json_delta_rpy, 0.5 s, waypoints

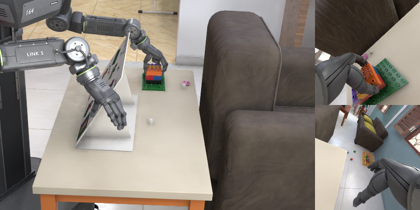R 519 -229 241, 0 0 -100, 100 0 0, 81, tips 13 -10 103, 18 89 104, 3 90 105, -11 90 102, -24 88 86. L 273 501 60, -1 1 -100, -87 -50 0, 57, tips 12 -4 104, 20 -74 105, 6 -74 104, -9 -36 47, -18 -35 43. Base. Camera 1198 -1279 923, -40 80 -45, 88 47 5

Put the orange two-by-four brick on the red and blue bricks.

{"right": {"position": {"x": 0.7, "y": 1.2, "z": 0.1}, "rotation": {"roll": -0.2, "pitch": 0.0, "yaw": 0.0}}, "left": {"position": {"x": -0.7, "y": -1.3, "z": -2.8}, "rotation": {"roll": -0.3, "pitch": 0.3, "yaw": 0.0}, "grip": 0.54, "thumb": {"thumb_x": 0.7, "thumb_y": -9.8, "thumb_z": -0.1}, "index": {"index_x": -0.1, "index_y": 5.2, "index_z": -0.1}, "middle": {"middle_x": -0.1, "middle_y": 4.2, "middle_z": -0.2}, "ring": {"ring_x": -0.3, "ring_y": 0.4, "ring_z": 0.5}, "little": {"little_x": 0.3, "little_y": 0.0, "little_z": 0.0}}, "base": {"forward": 0.1, "left": 0.0, "turn_left": 0.0}}
